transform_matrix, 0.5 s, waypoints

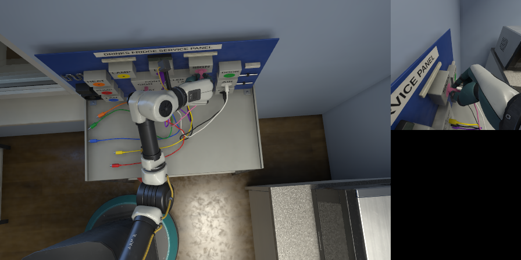R 572 -522 344, 61 -19 -77, -25 -97 5, 0, tips 14 36 124, 16 56 126, 6 45 63, -10 43 56, -22 42 51. Base. Camera 248 -440 1270, 17 -3 -98, -19 -98 0
matrix: 0.750 -0.249 0.613 0.572 -0.163 -0.967 -0.194 -0.522 0.641 0.046 -0.766 0.344; gripper: 0.000; thumb: 0.014 0.036 0.124; index: 0.016 0.056 0.126; middle: 0.006 0.045 0.063; ring: -0.010 0.043 0.056; little: -0.022 0.042 0.051
base: 0.000 0.000 0.000

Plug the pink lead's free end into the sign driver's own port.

matrix: 0.758 -0.190 0.624 0.571 -0.123 -0.981 -0.149 -0.525 0.641 0.036 -0.767 0.342; thumb: 0.022 0.068 0.107; index: 0.023 0.021 0.107; ring: -0.011 0.043 0.056; little: -0.021 0.042 0.052
base: 0.000 0.000 -0.001
